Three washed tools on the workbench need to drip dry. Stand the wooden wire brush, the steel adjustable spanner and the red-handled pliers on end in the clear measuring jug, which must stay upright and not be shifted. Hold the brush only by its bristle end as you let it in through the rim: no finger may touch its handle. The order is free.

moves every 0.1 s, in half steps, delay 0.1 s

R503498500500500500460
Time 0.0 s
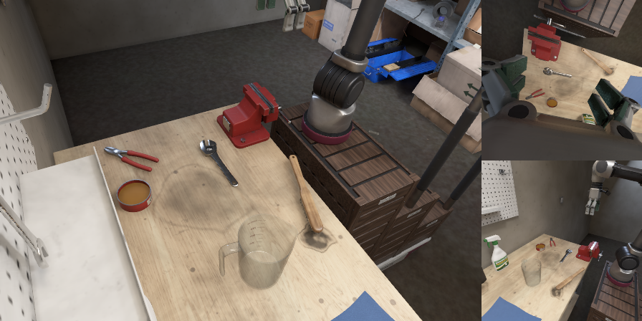C546 R527592454500600500547500412112

R499508494500502500460
R493526487500504500460
R486546479500512500500
R481560473500522500460
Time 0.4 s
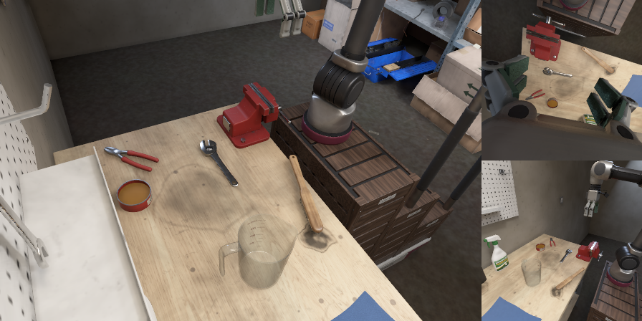C546 R525596452501600500545500411100

R479564469499532502461
R479566469499536502500
R479566469499538502500
R479566469499540502500
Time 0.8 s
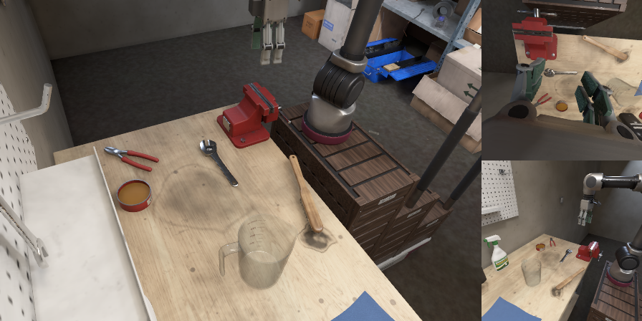C546 R520610445501600500523500403056

R479566469499540502500
R478566470499540502500
R478566470499538502500
R479568471499538502500
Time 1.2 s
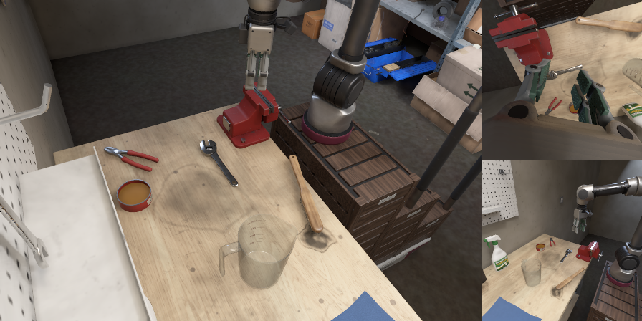C546 R515625439501600500494500400050

R480568470499540502500
R480568470499540502500
R479568471499540502500
R481568473499538502500
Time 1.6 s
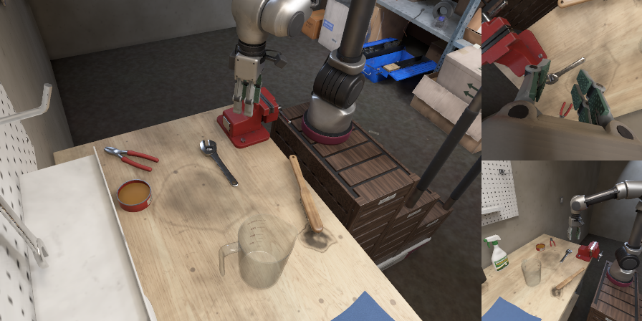C546 R511640432500600500465500406050

R481568473499538502500
R481570473500540500500
R481570475500540500500
R483570477499540502500
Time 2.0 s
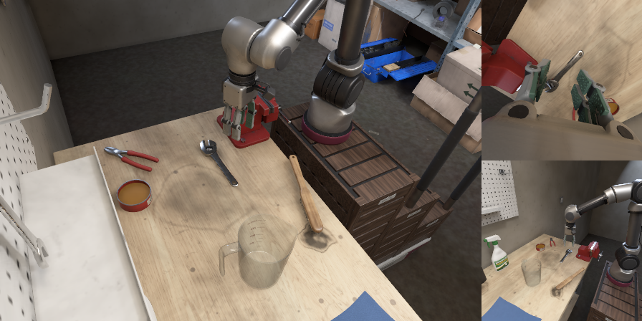C546 R506656426501600501440501420050

R483572477499538502500
R484574478499538502500
R486572482499534502500
R491568485499526502500
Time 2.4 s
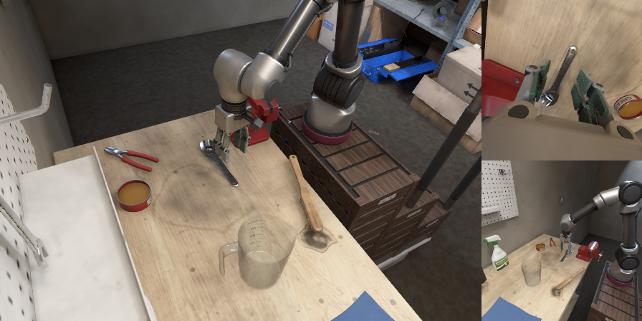C546 R502672421500600501420501440050

R495556491499514502500
R498540496499506502500
R500522500
R502508501
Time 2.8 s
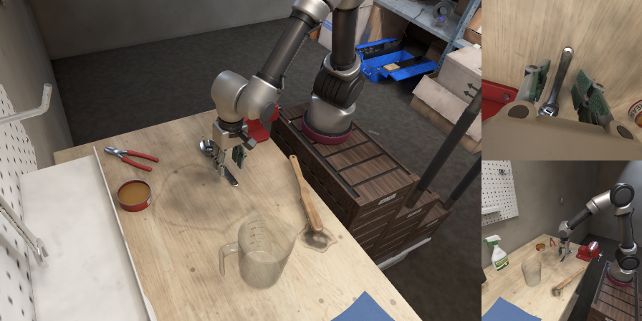C546 R501683420500600501414500448050

R502500501
R502498501
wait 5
R504496501
R504494501
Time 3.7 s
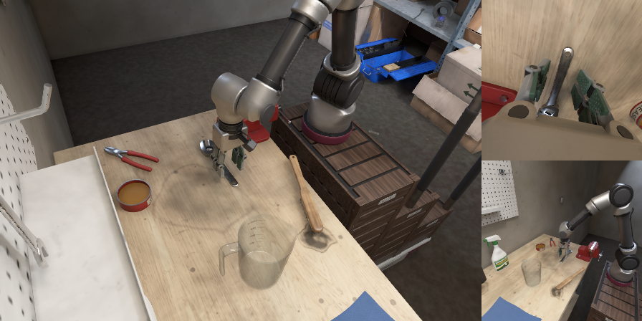C546 R501684420500600500415500448050

hold
hold
R502500501
R502510501
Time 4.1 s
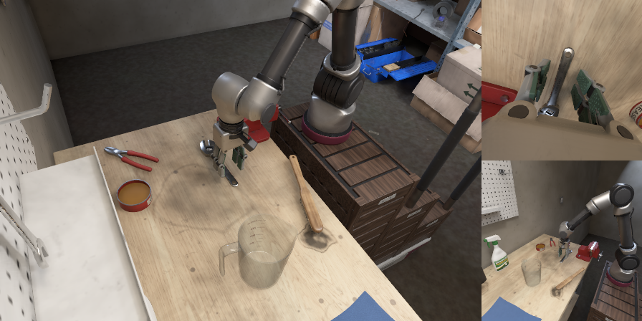C546 R501684420500600500415500448050

R502522501
R502528501498500499500
R503526500498500499460
R501520498500500500460
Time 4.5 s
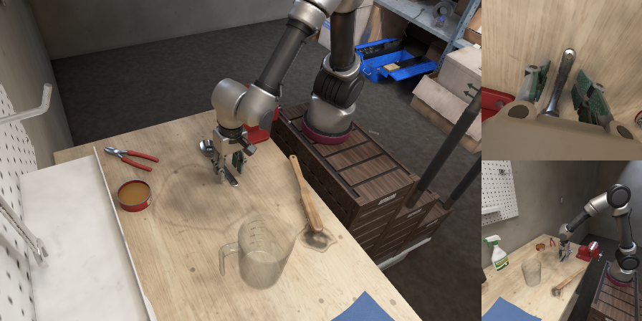C546 R501689420500600500414500448050

R503512500500500500460
R502506501
hold
hold
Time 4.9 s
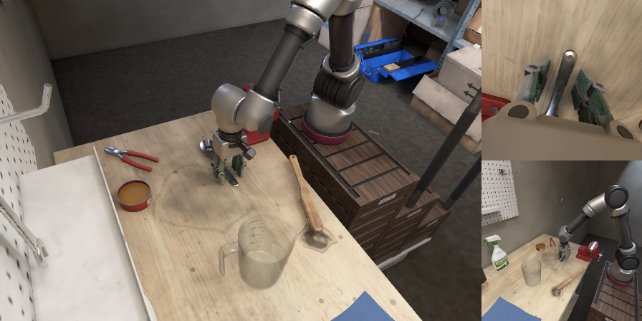C546 R501692420500600500414500448050

R500496500500500500460
R502498501500500500474
hold
hold
R502486501494500498500
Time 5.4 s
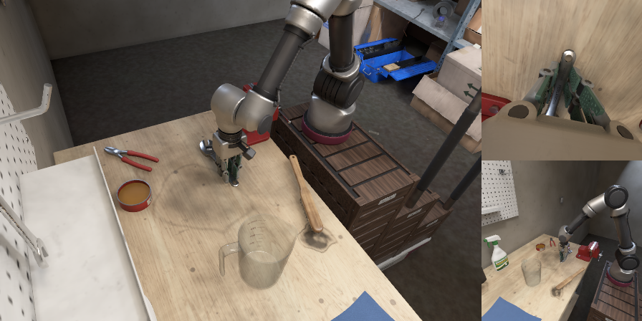C546 R501692420501600500414501448022

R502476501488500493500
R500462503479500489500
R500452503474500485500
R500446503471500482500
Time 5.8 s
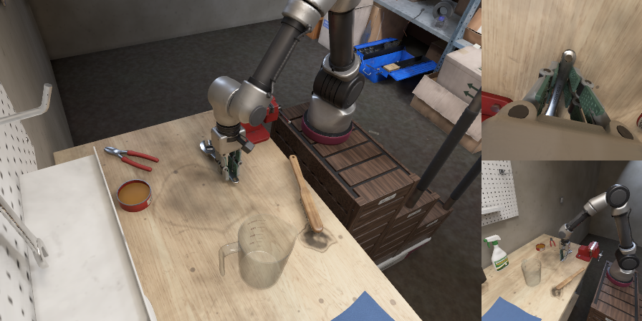C546 R501688420505599491414500448022

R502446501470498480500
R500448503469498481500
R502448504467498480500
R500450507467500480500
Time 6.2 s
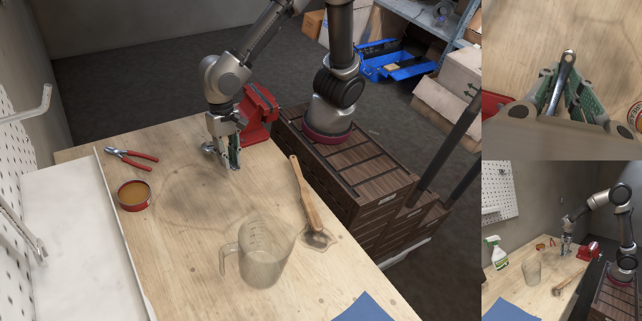C546 R501677420518593469415500448022

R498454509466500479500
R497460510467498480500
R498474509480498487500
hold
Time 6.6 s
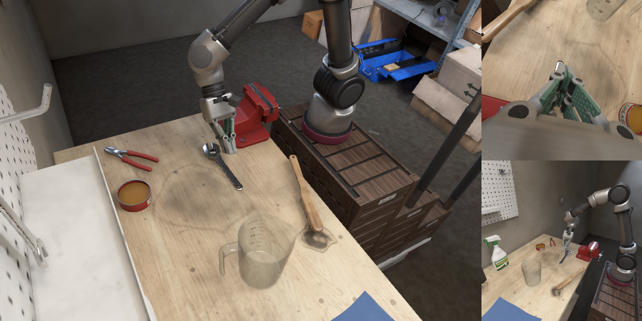C546 R501668421531580449415499448000

hold
R506504495505500504540
R509510492512500507540
R511514489519500512540
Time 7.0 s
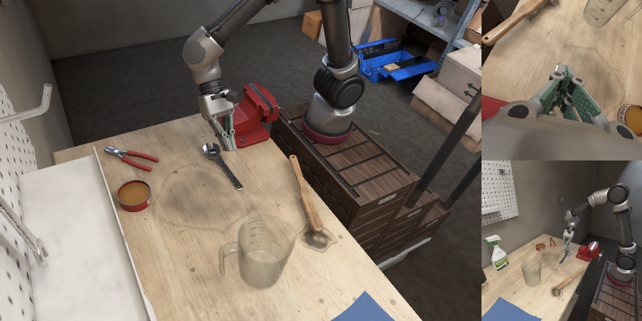C546 R501667422532579447415499448000

R510518487525500514540
R510518487529498518540
R510520487531498519540
R510520490530500520524
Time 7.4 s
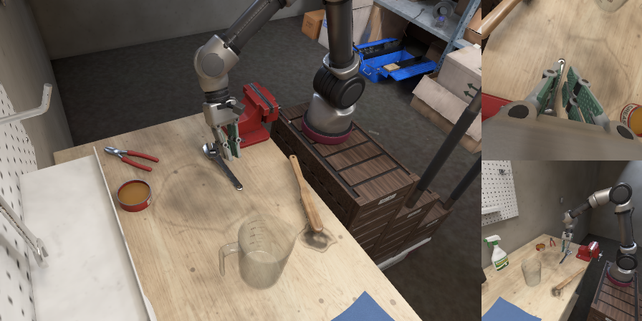C546 R502672419524589462415500447026

R510522490531500522500
R509522492533498520500
R507522490531498519500
R505520494527500518500
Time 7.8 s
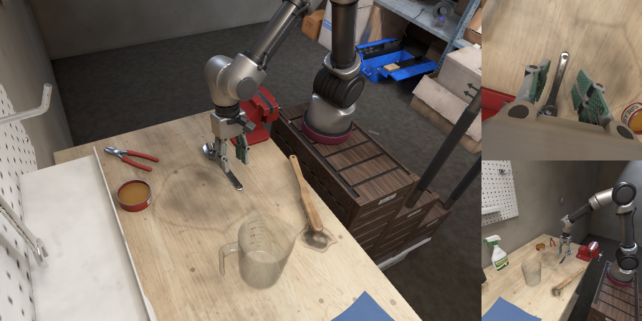C546 R504677417511598483416500446050

R505518496521500516500
R504518498513500510500
R504516501506500505500
R502510501503500502500
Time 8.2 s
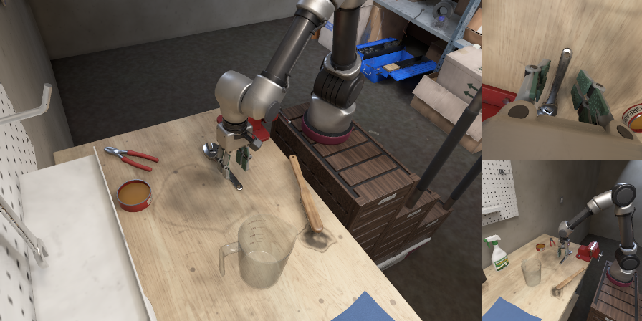C546 R505682416501600499416500446050

R502504501
hold
hold
R502498501
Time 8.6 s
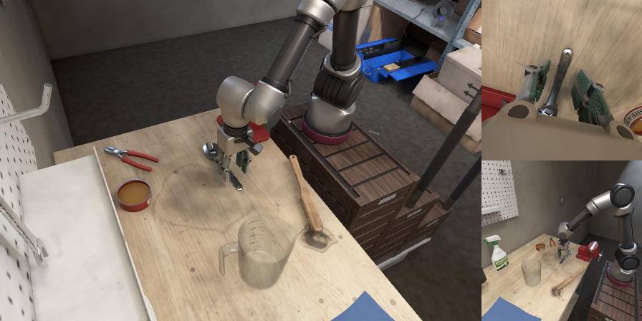C546 R504684416500600500416500446050

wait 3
R502510501
R502524501
R502530501
R502528501500500500460
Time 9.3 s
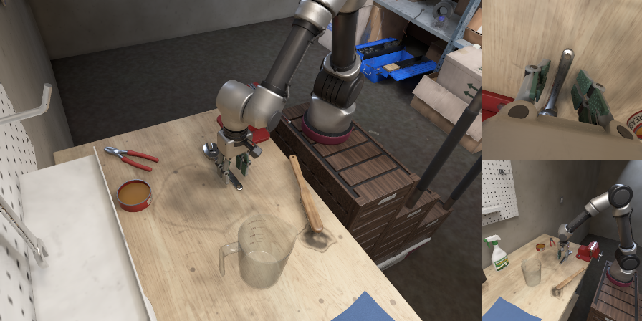C546 R504687416500600500416500446050

R502522501499500502460
R502514501499500502460
R502504501
hold
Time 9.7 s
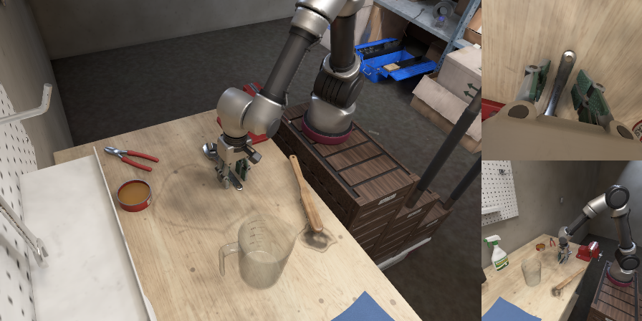C546 R505692416500600500416500446046

R500500500500502500462
hold
hold
hold
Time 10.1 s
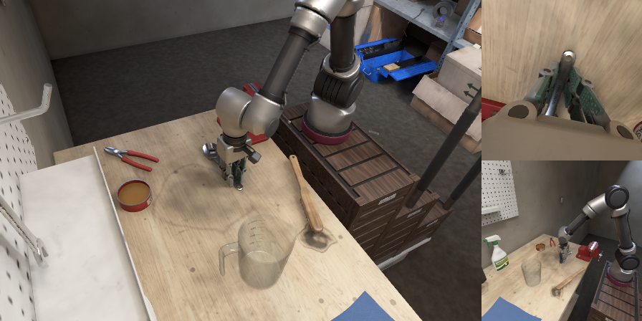C546 R505692416501600500416501446022

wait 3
R500490503494500498500
R500478503488500493500
R500464503480500487500
R502454501475500483500
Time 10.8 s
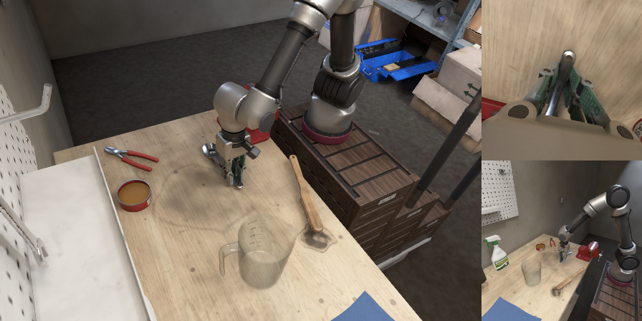C546 R504689416504600494416500446022

R502448501471500482500
R502444501469498481500
R502444504469498478500
R499446504467498477500
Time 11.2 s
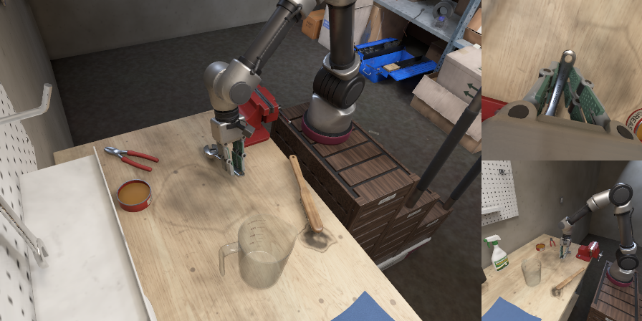C546 R504679416517595473416499446022

R498450506466500479500
R498452509466500479500
R496454512466498479500
R493458515469498478500
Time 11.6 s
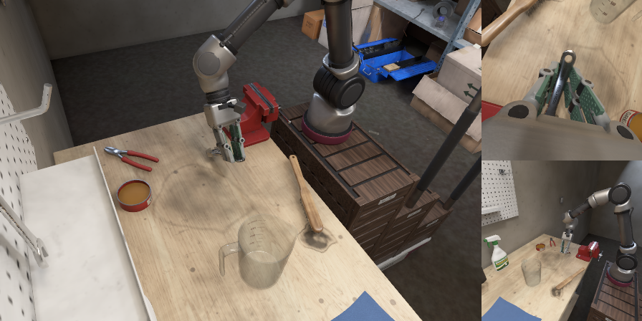C546 R504669418531582451416499446022

R490460520469498478500
R488462526466498479500
R484456531466498479500
R483446532469498478500
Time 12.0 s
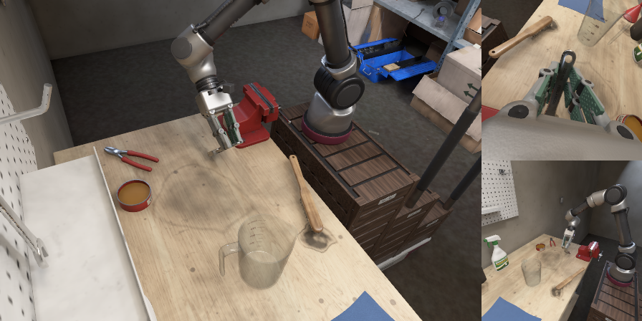C546 R501662422543562434416499445022

R486422525473498482500
R493398510478500486500
R501388488481500488500
R509392469483498489500
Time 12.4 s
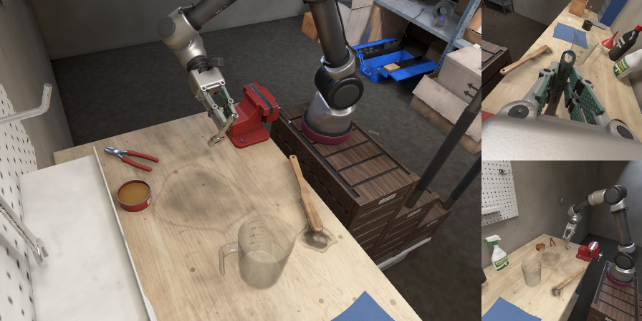C546 R498644426549543424416500445022

R516402447485498491500
R522412431485498491500
R528424418486500492500
R531436410490500493500
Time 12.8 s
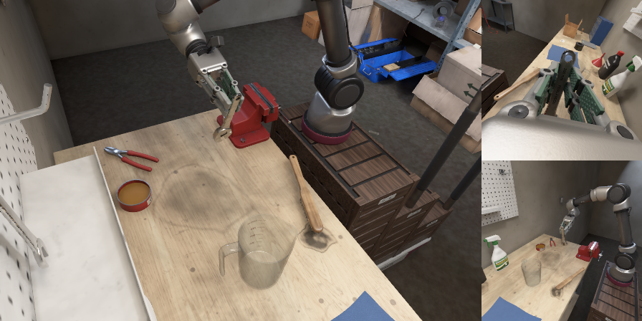C546 R501625414553531421417500444021

R533448404492500494500
R536456401491500495500
R535466398491500495500
R536472397494502495500
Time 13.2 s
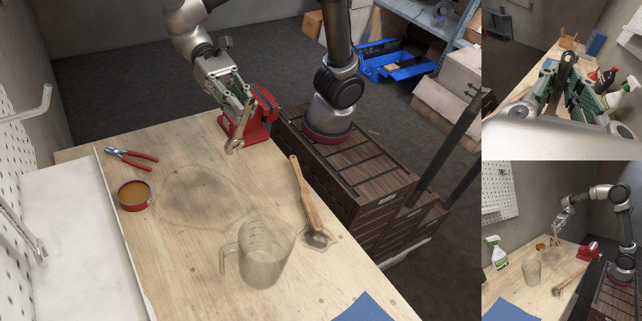C546 R508614394555524420418499443021

R538480395495502496500
R540484395496500499500
R539490394497500498500
R539494394
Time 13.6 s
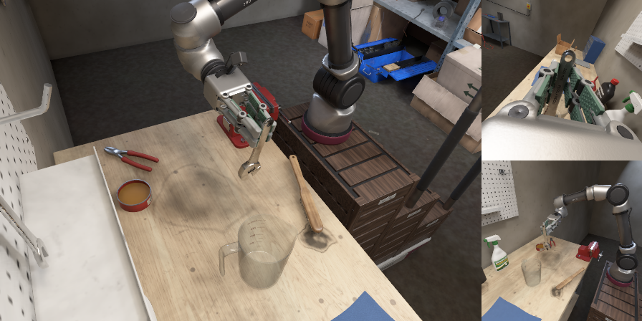C546 R516611371556520420418499443021

R540500395498502499500
R540504399497502500500
R535508411
R529510429
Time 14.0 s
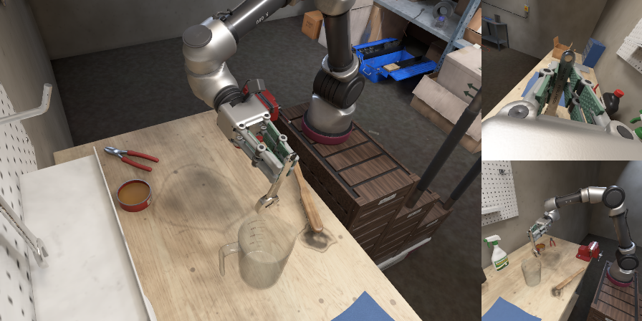C546 R524611350556518419418499443021

R522508451
R514506468
R508504483
R505502494
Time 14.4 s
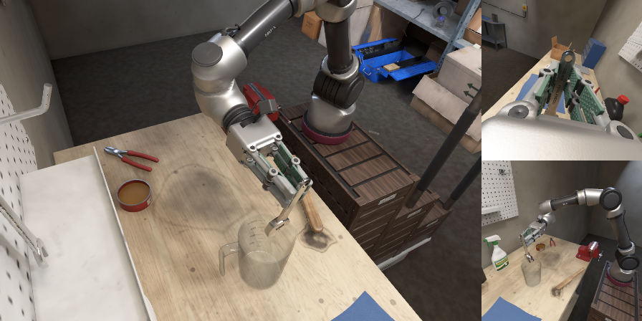C546 R528613340556518419418499443021

R503498500
hold
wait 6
R499514504
R499532504
